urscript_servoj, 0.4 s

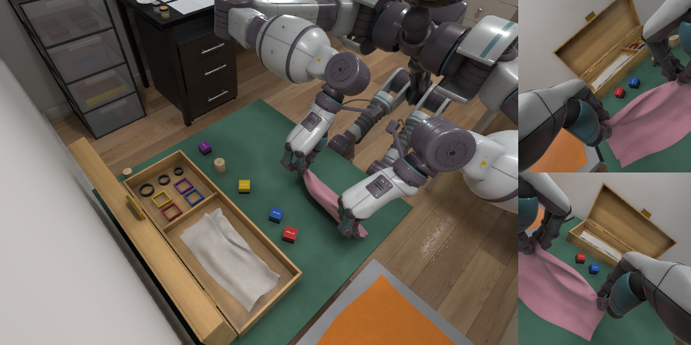R joints 137 27 -86 117 61 -97 91, 711 54 82, 2 -2 -100, 100 -8 2, 0, tips 22 41 153, 30 61 154, 6 61 154. L joints 125 63 -72 119 69 -75 42, 747 240 81, 2 2 -100, -97 25 -1, 0, tips 22 -41 153, 31 -60 154, 6 -59 154. Torso joints 208. Base. Camera 1132 333 675, -43 -45 -78, -74 68 2
servoj([2.3905, 0.4666, -1.5031, 2.0342, 1.0587, -1.6847, 1.5886]) # right
rq_move(255) # right
set_thumb([0.022, 0.041, 0.153]) # right
set_index([0.030, 0.061, 0.154]) # right
set_middle([0.006, 0.061, 0.154]) # right
servoj([2.1770, 1.0964, -1.2582, 2.0701, 1.2029, -1.3069, 0.7260]) # left
rq_move(255) # left
set_thumb([0.022, -0.041, 0.153]) # left
set_index([0.031, -0.060, 0.154]) # left
set_middle([0.006, -0.059, 0.154]) # left
set_torso([0.208])
set_base([0.000, 0.000, 0.0000])

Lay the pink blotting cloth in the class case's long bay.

servoj([2.3905, 0.4666, -1.5026, 2.0344, 1.0594, -1.6855, 1.5886]) # right
set_thumb([0.023, 0.051, 0.151]) # right
set_index([0.029, 0.055, 0.152]) # right
set_middle([0.006, 0.058, 0.153]) # right
servoj([2.1783, 1.0960, -1.2568, 2.0698, 1.2050, -1.3095, 0.7255]) # left
set_thumb([0.022, -0.050, 0.151]) # left
set_index([0.030, -0.054, 0.152]) # left
set_middle([0.007, -0.057, 0.153]) # left
set_base([0.000, 0.000, -0.0001])
